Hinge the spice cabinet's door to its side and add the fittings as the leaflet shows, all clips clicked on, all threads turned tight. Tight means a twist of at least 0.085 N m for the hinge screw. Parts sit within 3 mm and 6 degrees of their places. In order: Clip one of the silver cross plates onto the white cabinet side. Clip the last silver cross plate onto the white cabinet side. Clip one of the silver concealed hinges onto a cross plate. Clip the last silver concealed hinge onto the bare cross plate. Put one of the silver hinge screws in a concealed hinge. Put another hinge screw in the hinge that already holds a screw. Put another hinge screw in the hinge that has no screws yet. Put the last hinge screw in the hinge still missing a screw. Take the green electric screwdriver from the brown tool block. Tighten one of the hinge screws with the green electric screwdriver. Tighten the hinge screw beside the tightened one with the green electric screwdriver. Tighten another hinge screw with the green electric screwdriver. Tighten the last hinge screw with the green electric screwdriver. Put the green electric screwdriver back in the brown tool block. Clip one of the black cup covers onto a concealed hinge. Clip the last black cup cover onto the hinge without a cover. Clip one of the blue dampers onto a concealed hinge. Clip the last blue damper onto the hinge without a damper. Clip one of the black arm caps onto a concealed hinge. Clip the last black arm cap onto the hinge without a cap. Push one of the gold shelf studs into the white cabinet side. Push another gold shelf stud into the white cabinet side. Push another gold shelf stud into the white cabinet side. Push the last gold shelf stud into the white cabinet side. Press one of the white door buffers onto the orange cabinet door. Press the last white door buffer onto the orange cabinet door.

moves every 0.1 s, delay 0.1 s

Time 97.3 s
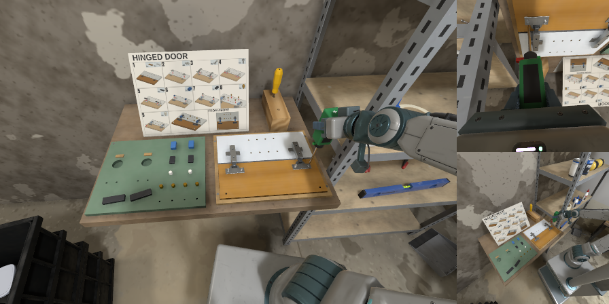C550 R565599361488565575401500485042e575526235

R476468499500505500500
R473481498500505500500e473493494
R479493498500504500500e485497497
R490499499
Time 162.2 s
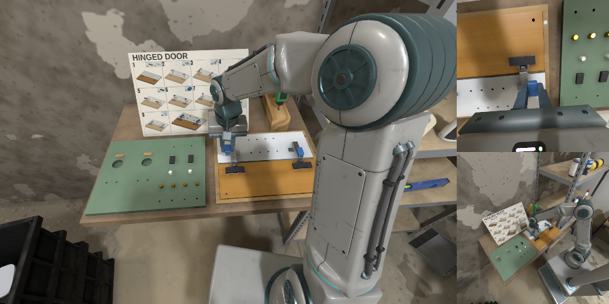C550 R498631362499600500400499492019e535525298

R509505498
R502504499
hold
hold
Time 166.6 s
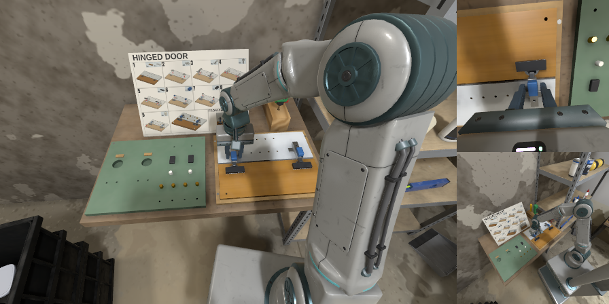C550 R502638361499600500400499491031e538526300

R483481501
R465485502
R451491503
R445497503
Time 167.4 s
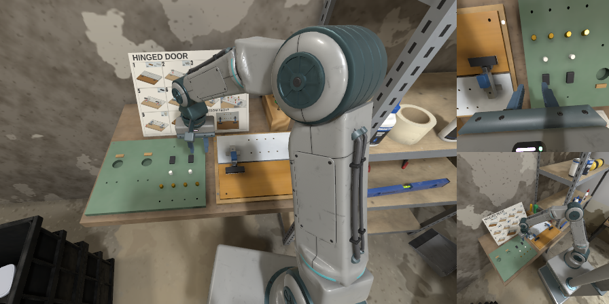C550 R471633362499600500400499492036e527530306

R483518501
R494512501
hold
hold
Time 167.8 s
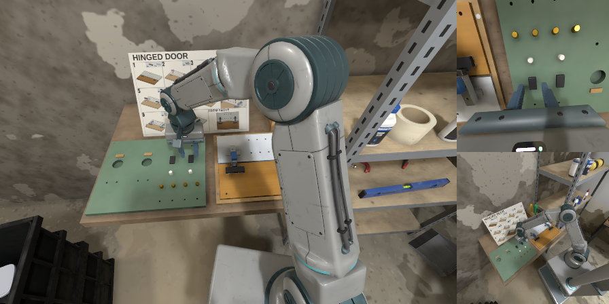C550 R464639362499600500400499492036e521535311

R500500500
hold
hold
R500506500
R500511500
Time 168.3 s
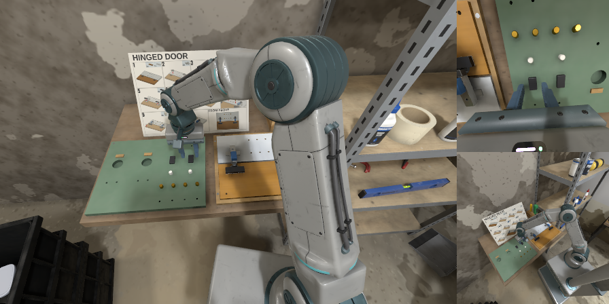C550 R464639362499600500400499492036e521535312

R500513500
R500510500
R500506499
hold
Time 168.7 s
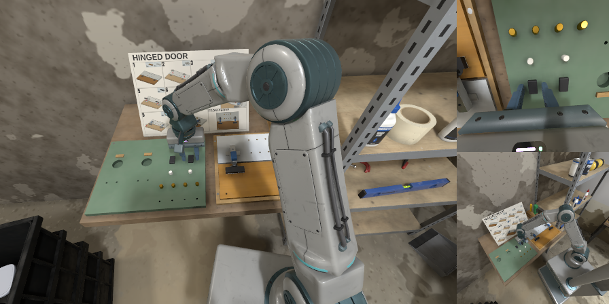C550 R464644362499600500400499492036e520537313

hold
R500500500500500500464
hold
hold
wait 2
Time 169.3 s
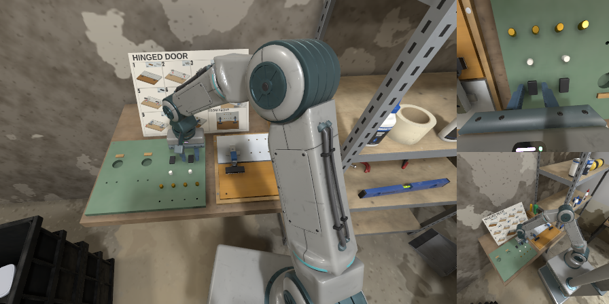C550 R464644362499600500400499492036e520537313

hold
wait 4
R501490500
R503480500
R515470502
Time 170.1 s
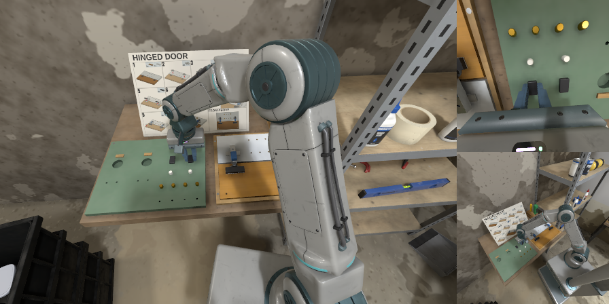C550 R464643362499600500400499492018e520536313

R530469504
R544476506
R551487506
R554495507
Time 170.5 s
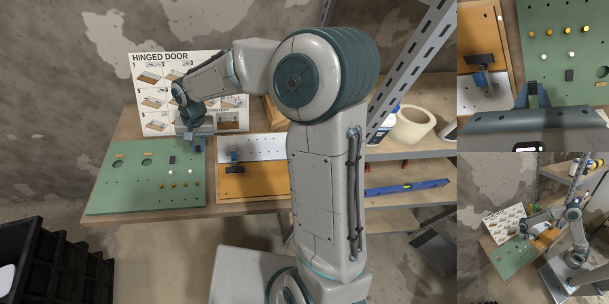C550 R475632364499600500400499492018e527531306

R556498507
R556500507
R556501507
R555500507
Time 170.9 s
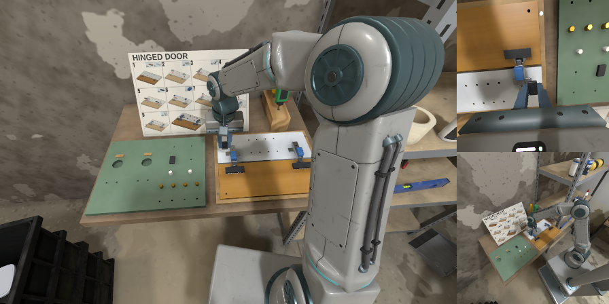C550 R497631367499600500400499492018e536527302

R556500506
R556500507
R555500507e520499498
R555500507
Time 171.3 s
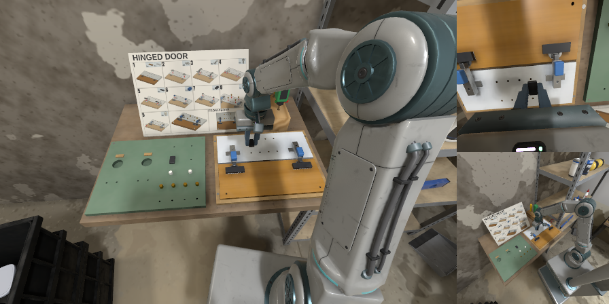C550 R520631370499600500400499492018e543525299

R556500506500499499500
R555500507
R554501507
R549503506
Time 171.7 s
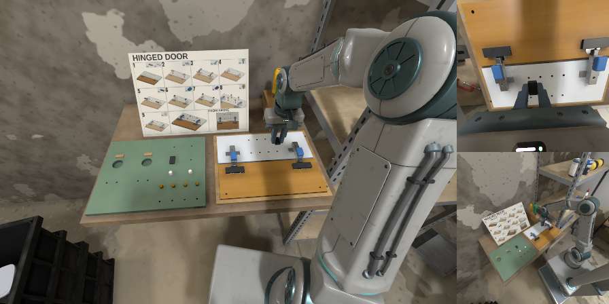C550 R542631373499600501400499491018e551526299

R540504505
R523505503500500500500
R510505501
R502503500
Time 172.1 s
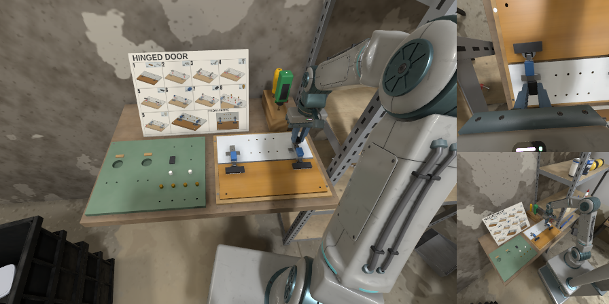C550 R558633375499600500400499491018e556528300

hold
hold
hold
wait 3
R500505500
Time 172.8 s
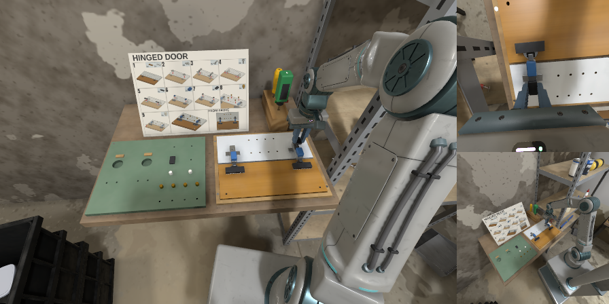C550 R558634375499600500400499491018e557528301

R500510500
R500510500
R500507500
R499505499
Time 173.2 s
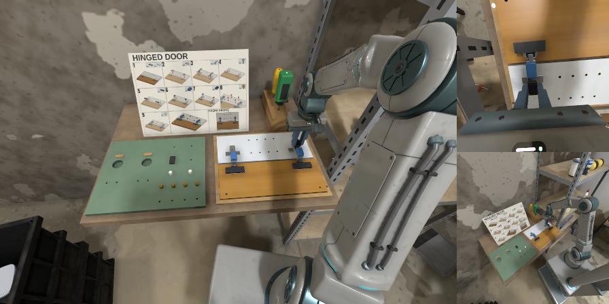C550 R558636375499600500400499491018e557529302

R500505500
R500503500
hold
hold
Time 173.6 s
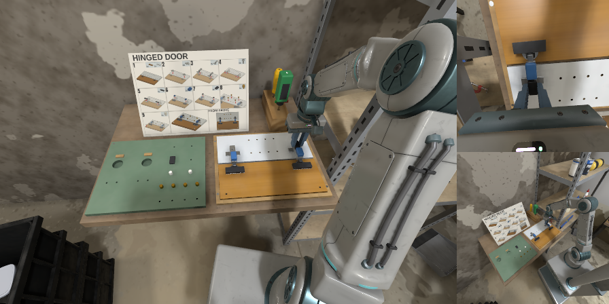C550 R558638375499600500400499491018e557529303

hold
R500502500
R500505500
R500508500
R500510500
hold
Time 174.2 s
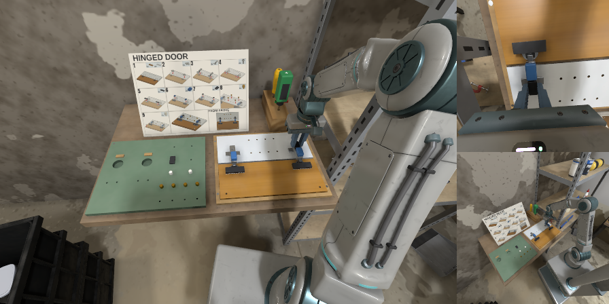C550 R558639375499600501400499491018e557529304

hold
R500506500
R500503500
R500500500
R500497500
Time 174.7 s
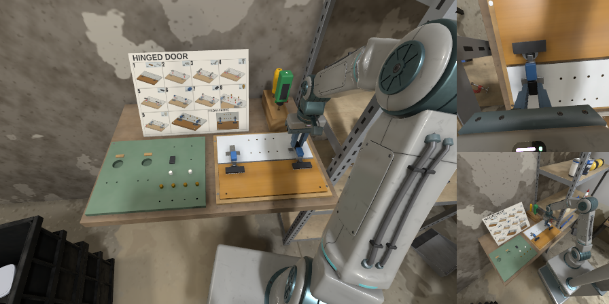C550 R558639375499600500400499491018e557529303

hold
hold
hold
R500499500
R500500500500500500512
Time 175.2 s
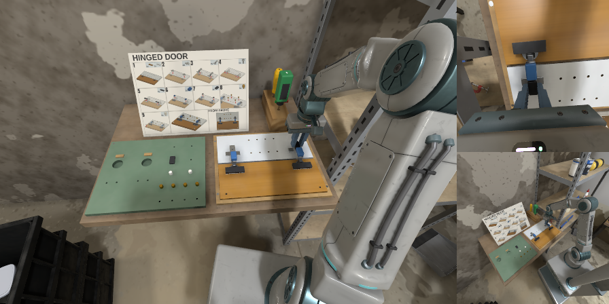C550 R558638375499600501400499491018e557529303

hold
R500500500
hold
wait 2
R499492500
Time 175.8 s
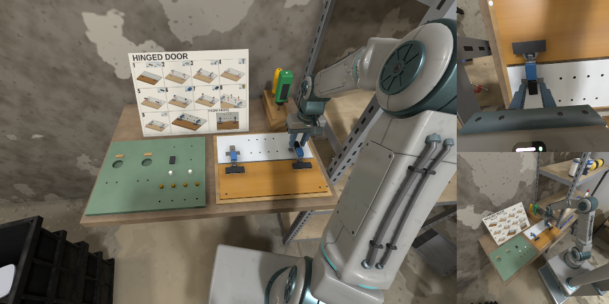C550 R558639375499600501400499491030e557529303

R495483499500500500506
R477480497
R458484495
R446491494
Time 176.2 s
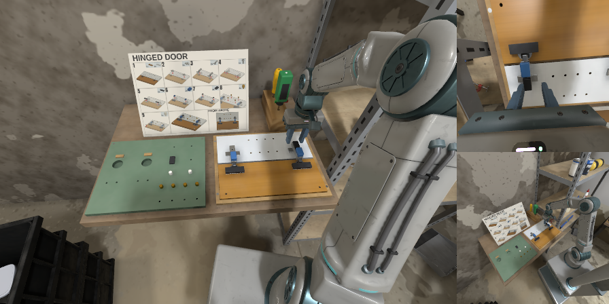C550 R552633374499600501400499491036e555527300

R444496494
R444500493
R443500493
R442500493
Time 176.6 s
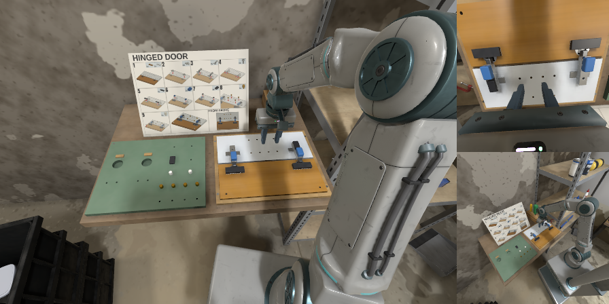C550 R530631371499600501400499491036e547526298

R442500494
R443500494
R443500493
R443500493
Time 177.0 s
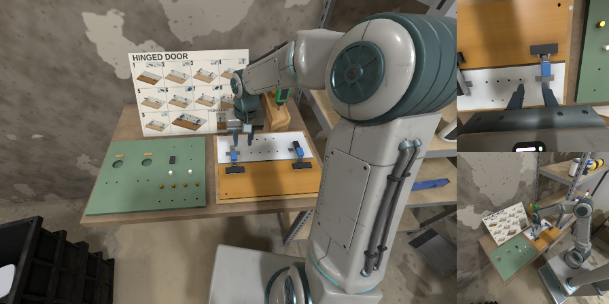C550 R507631368499600500400499491036e540526300

R443500494e483508512
R443500494
R443500493
R442500493500501500500
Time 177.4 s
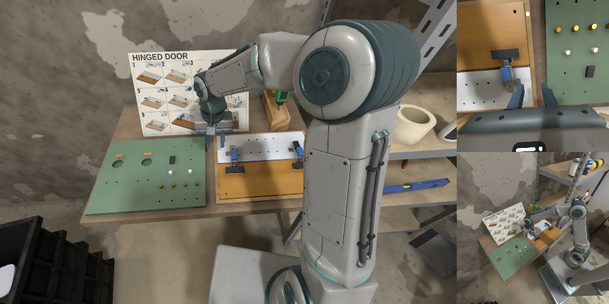C550 R483631365499600500400499491036e532529304

R443501493
R444504494
R445507493
R454514494
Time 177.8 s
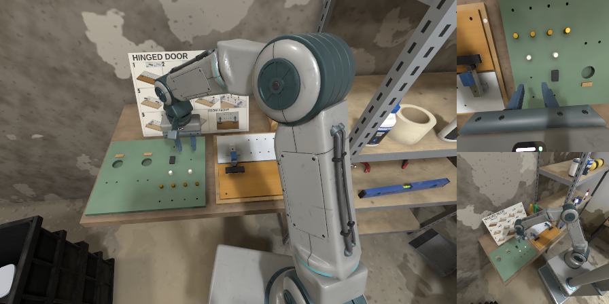C550 R460632363500600500400500492036e521534310

R466520496
R482518498
R493512500
hold
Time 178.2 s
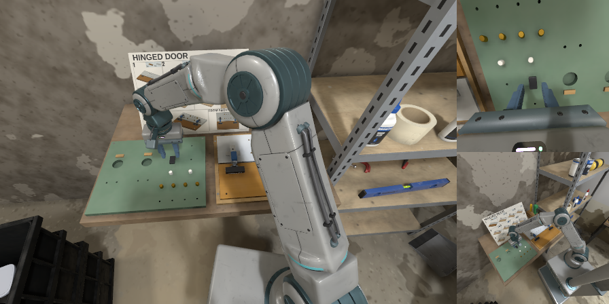C550 R448638361500600500400500492036e512540314

R501502500
hold
hold
hold
R500505500
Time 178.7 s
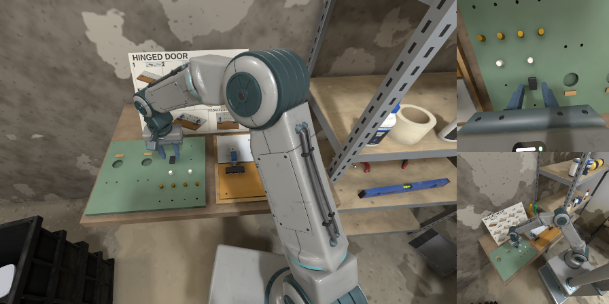C550 R448639361499600500400499492036e511540315

R500511500
R500513500
R500511500
hold
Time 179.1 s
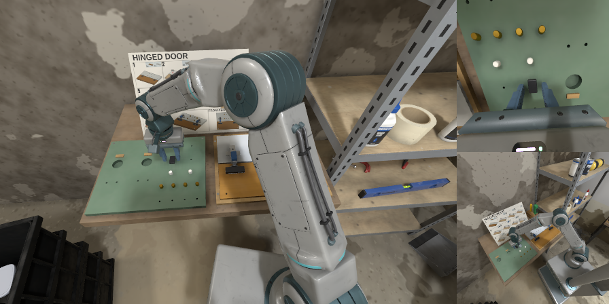C550 R448643361499600500400499492036e511541316

hold
hold
R500500499500500500464
hold
hold
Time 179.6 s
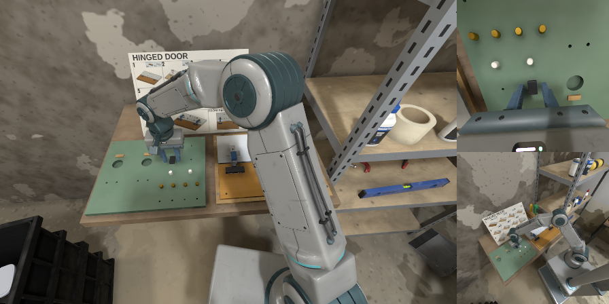C550 R448644361499600500400499492034e510542316

hold
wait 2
R501490500
R504479501
R518469503
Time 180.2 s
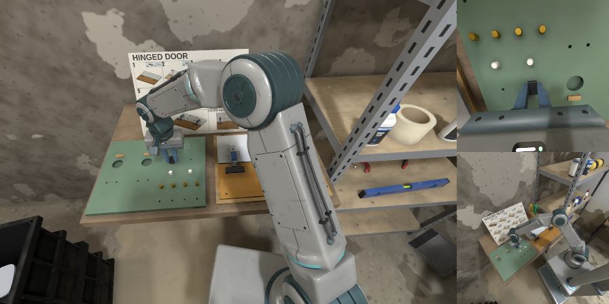C550 R448643361499600500400499492018e511542316

R534468505
R548476508
R555487509
R558497509499499500500
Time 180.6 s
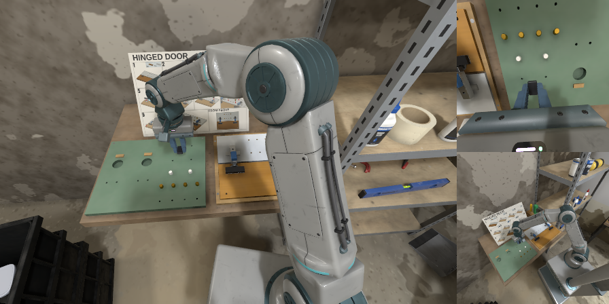C550 R460632363499600500400499492018e519535310

R558499509
R558500509
R557501509
R552502508e523494494
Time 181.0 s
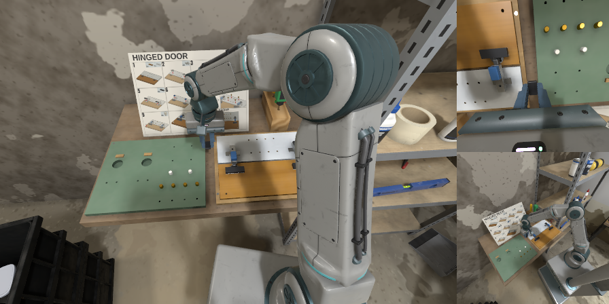C550 R483631367499600500400499491018e531530306

R544503507
R528505504
R512506501
R502505500
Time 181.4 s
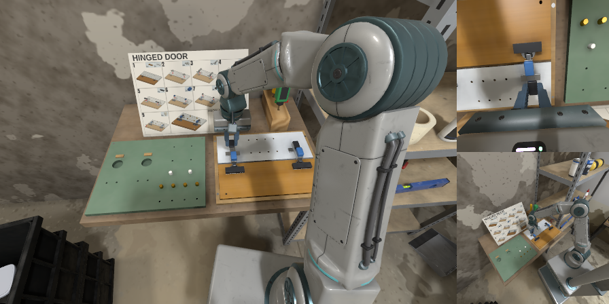C550 R501632370499600500400499491018e538528304

hold
hold
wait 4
R500504500
R500509500
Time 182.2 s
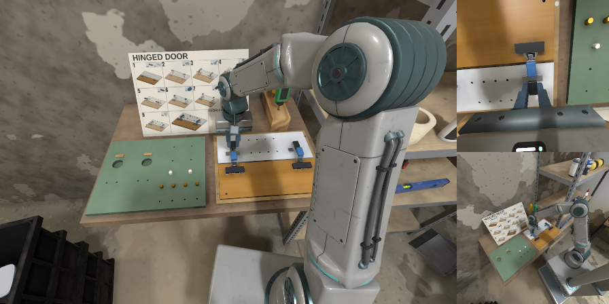C550 R501634370499600500400499491018e538528305

R500510500
R500507500
R500505500
R500504500
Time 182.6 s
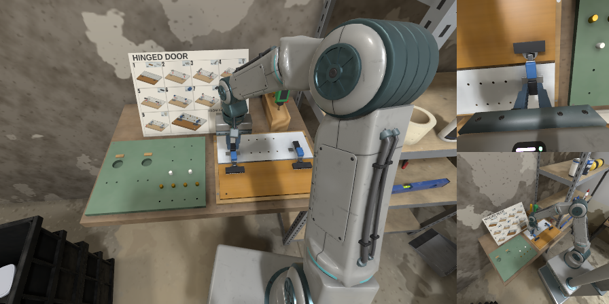C550 R501636370499600500400499491018e538529306

R500503500
hold
hold
hold
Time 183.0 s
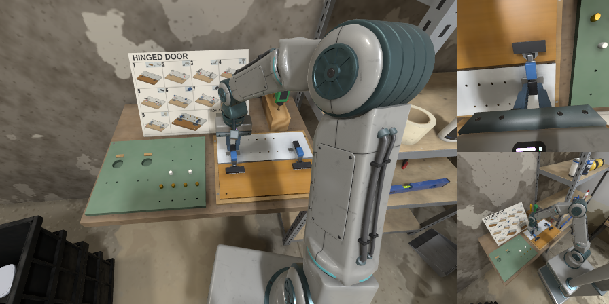C550 R501638370499600500400499491018e538530307

R500503500
R500506500
R500507500
R500509500
R500509500
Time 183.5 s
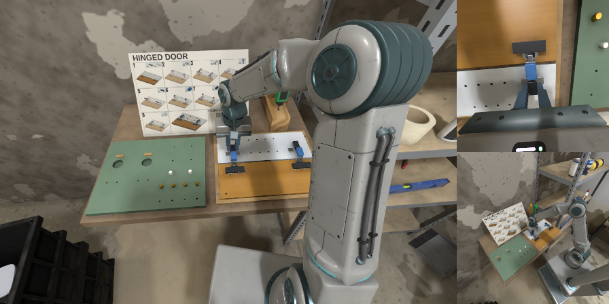C550 R501639370499600500400499491018e537530308

hold
R500506500
R500502500
R500499500
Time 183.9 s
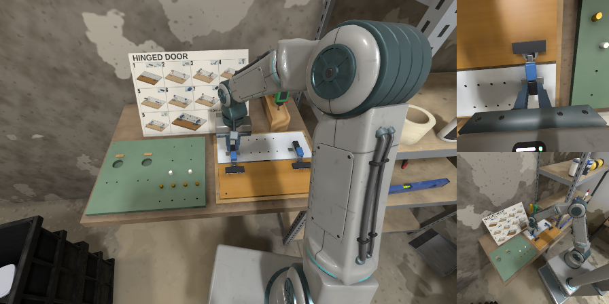C550 R501639370499600500400499491018e537530308

R500497500
R500496500
hold
hold
